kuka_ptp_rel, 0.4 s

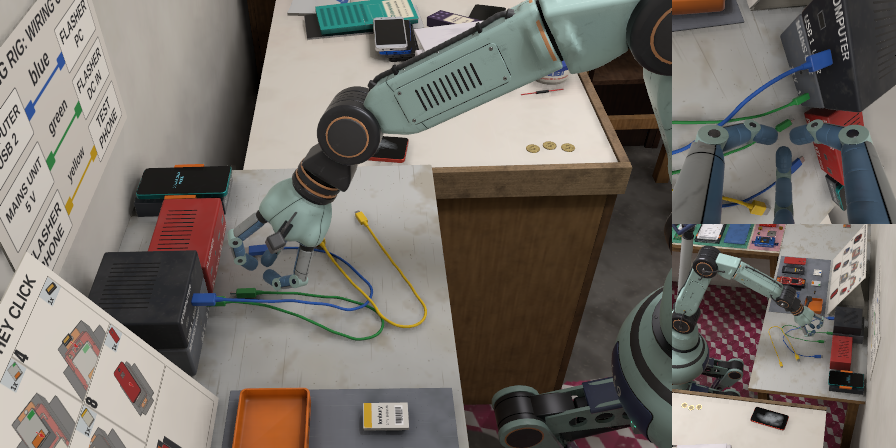R joints 7 5 101 17 30 34, 590 -41 868, 53 5 -84, 52 -80 28, 16, tips 0 -16 133, 14 8 133, -14 8 132. Torso joints 35. Camera 497 613 1535, -1 -74 -67, -100 7 -5

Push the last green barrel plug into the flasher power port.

PTP_REL {A1 4.20, A2 4.07, A3 0.01, A4 10.49, A5 1.28, A6 -16.08}
GRIP(15.7)
